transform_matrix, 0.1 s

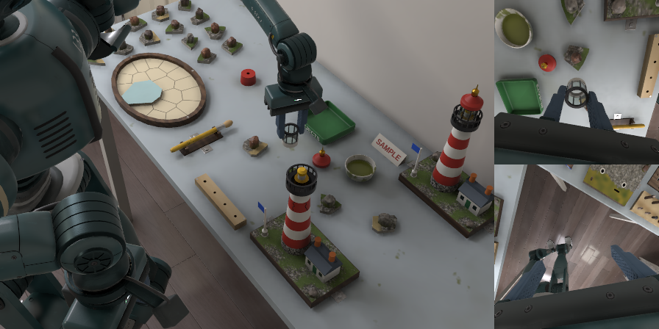R 347 -332 1176, 0 0 -100, 0 -100 0, 110. L 417 329 919, -1 0 -100, -84 -54 1, 35. Base. Camera 583 -626 1850, -18 66 -73, 97 26 -1
right matrix: 1.000 0.000 0.000 0.347 0.000 -1.000 0.001 -0.332 0.000 -0.001 -1.000 1.176; gripper: 0.110
left matrix: 0.542 -0.840 -0.012 0.417 -0.841 -0.542 0.002 0.329 -0.008 0.009 -1.000 0.919; gripper: 0.035
base: 0.000 0.000 0.000

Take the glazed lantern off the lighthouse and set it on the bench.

left matrix: 0.630 -0.776 -0.007 0.410 -0.776 -0.630 0.003 0.351 -0.006 0.003 -1.000 0.873; gripper: 0.032
